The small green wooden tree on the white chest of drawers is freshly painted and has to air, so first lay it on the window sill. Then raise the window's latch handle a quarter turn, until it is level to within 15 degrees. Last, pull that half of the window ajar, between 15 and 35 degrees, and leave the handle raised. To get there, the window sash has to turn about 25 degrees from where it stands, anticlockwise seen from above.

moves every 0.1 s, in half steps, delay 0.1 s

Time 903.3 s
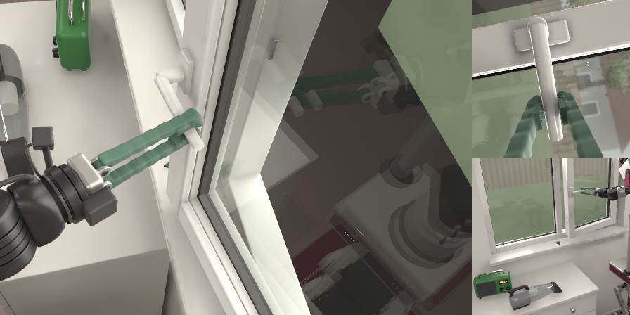C556 R512631346577502564500400503012e418620220

R436478446501482496500e492526444
R444480450501484496500e480524460
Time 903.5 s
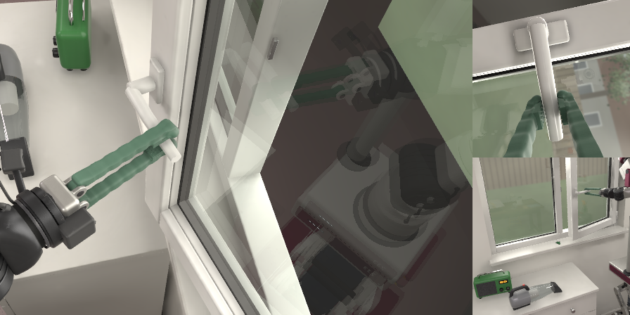C556 R503631339570502572500400503012e416625211

R454482457501488496500e482518474
R462484463499490496500e495512483
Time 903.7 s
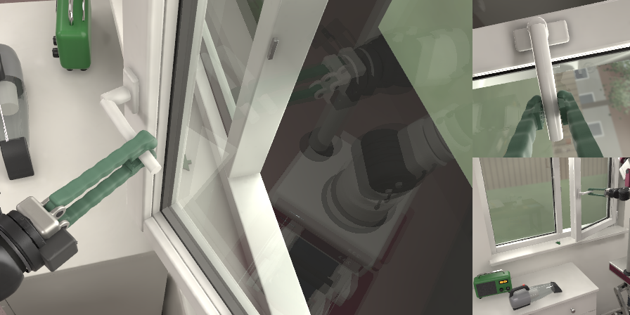C556 R497631335565501576499400502012e410629204

R473484471499492496500e511506486
R481488478499496496500e525498493
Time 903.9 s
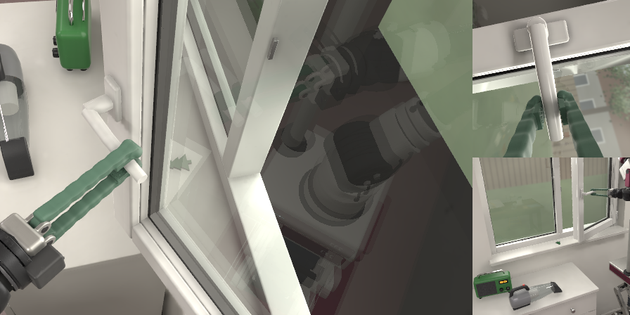C556 R493631331561501579499400502012e405632201

R487488485e537492498
R493488490499500496500e541486505
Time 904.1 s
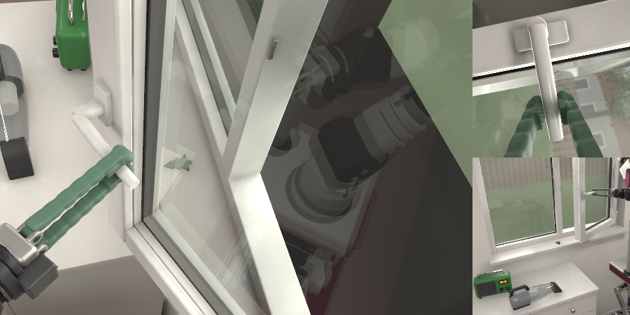C556 R492631330560501580499400502012e403634199

R496488493e542482508
Re544482508
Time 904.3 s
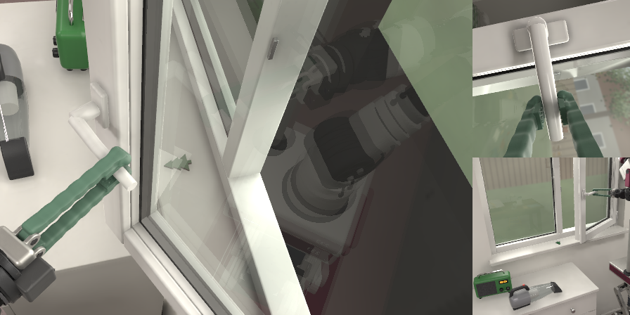C556 R491631329560501580499400502012e403634199

hold
R494490495500500500500
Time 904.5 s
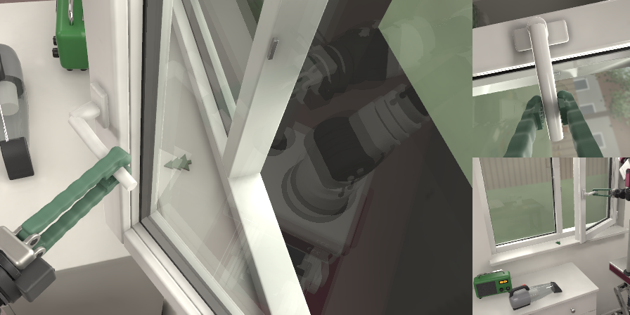C556 R491631329560501580499400502012e402634199

hold
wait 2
R494494495499500498519
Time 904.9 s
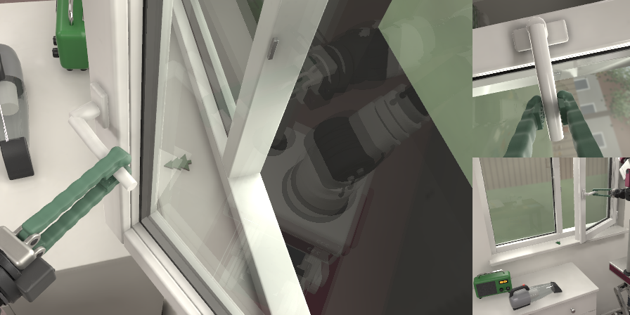C556 R491631329560501580499400501012e402634199

hold
hold
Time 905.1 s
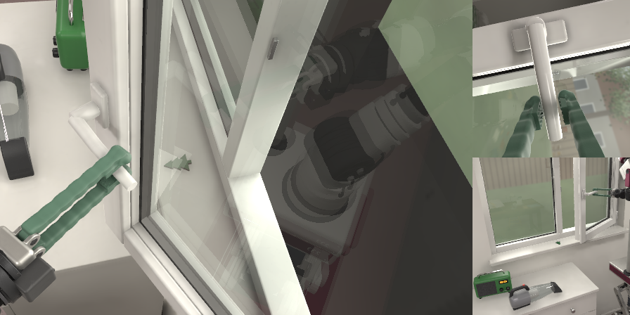C556 R491631329560500580499400501027e403634199

hold
R493496498500500500538
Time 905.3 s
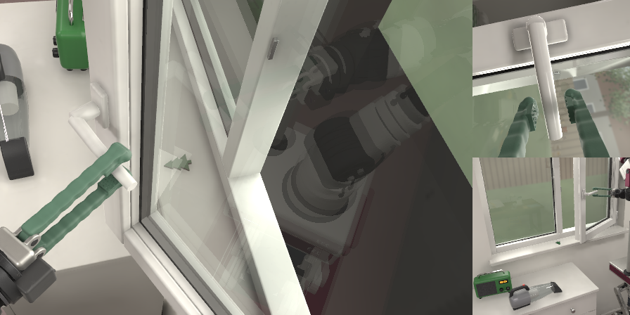C556 R491631329560500580499400502031e403634199

R490494488
R483494478499500498500
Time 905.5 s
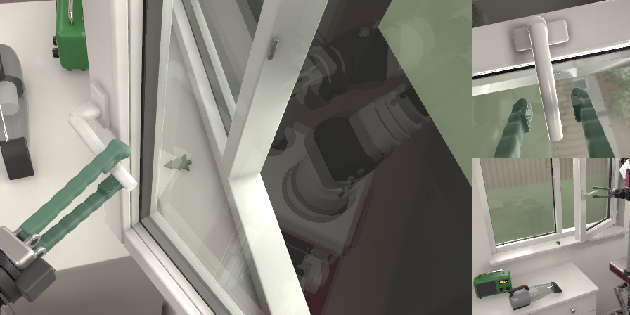C556 R491631329560500580498400502058e403634199

R474492468
R465492460
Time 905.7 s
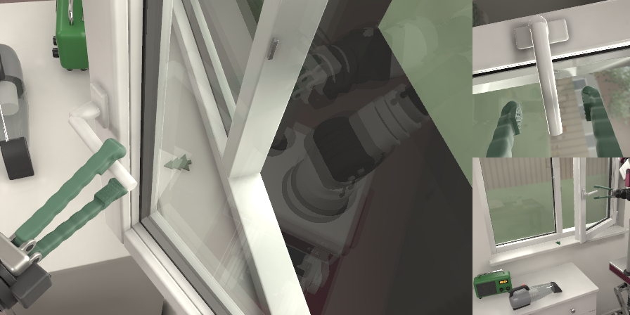C556 R490631327560500580498400502069e400636198

R465494458
R465494460498500501500
